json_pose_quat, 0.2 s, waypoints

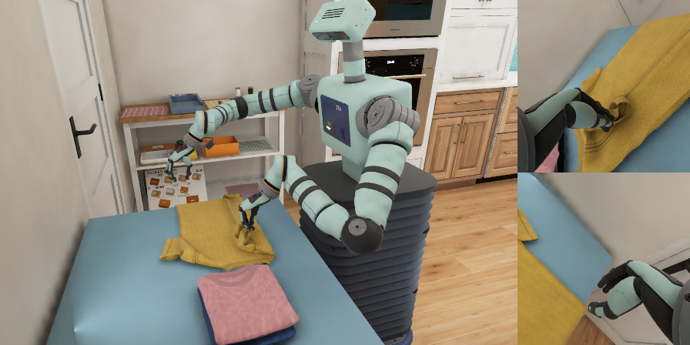R 602 -128 121, 0 0 -100, 100 3 0, 28, tips 13 19 104, 18 60 105, 3 60 105. L 425 120 43, 0 0 -100, -100 2 0, 0, tips 13 -39 105, 19 -45 106, 4 -35 103. Base. Camera 633 992 588, -24 -89 -39, -96 27 -2
{"right": {"position": [0.602, -0.128, 0.121], "rotation": [0.001, -0.695, -0.719, 0.001], "gripper": 0.028, "thumb": [0.013, 0.019, 0.104], "index": [0.018, 0.060, 0.105], "middle": [0.003, 0.060, 0.105]}, "left": {"position": [0.425, 0.120, 0.043], "rotation": [0.002, 0.701, -0.713, 0.000], "gripper": 0.000, "thumb": [0.013, -0.039, 0.105], "index": [0.019, -0.045, 0.106], "middle": [0.004, -0.035, 0.103]}, "base": [0.000, 0.000, 0.000]}

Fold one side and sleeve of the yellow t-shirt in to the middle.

{"right": {"position": [0.601, -0.128, 0.121], "thumb": [0.013, 0.018, 0.104], "index": [0.018, 0.060, 0.106], "middle": [0.003, 0.060, 0.106]}, "left": {"rotation": [0.002, 0.701, -0.713, -0.003], "thumb": [0.017, -0.070, 0.088], "index": [0.016, -0.023, 0.096], "middle": [0.004, -0.029, 0.099]}}
